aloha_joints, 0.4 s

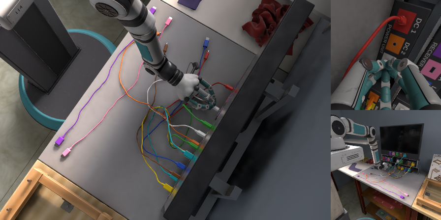R joints -13 90 82 14 -61 34, 735 104 42, 94 0 -35, 28 -58 76, 5, tips 0 -13 146, 10 -4 145, 7 8 146, -5 6 145, -15 -1 147. Torso joints 875. Base. Camera 748 -245 1274, -11 19 -98, 85 53 1
[-0.233, 1.566, 1.428, 0.252, -1.072, 0.585, 0.03, 0.000, -0.013, 0.146, 0.010, -0.004, 0.145, 0.007, 0.008, 0.146, -0.005, 0.006, 0.145, -0.015, -0.001, 0.147, 0.875, 0.000, 0.000, 0.000]

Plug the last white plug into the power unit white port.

[-0.230, 1.554, 1.434, 0.252, -1.076, 0.585, 0.00, 0.000, -0.009, 0.144, 0.006, -0.002, 0.143, 0.003, 0.004, 0.143, -0.003, 0.004, 0.143, -0.006, -0.002, 0.142, 0.875, 0.000, 0.000, 0.000]
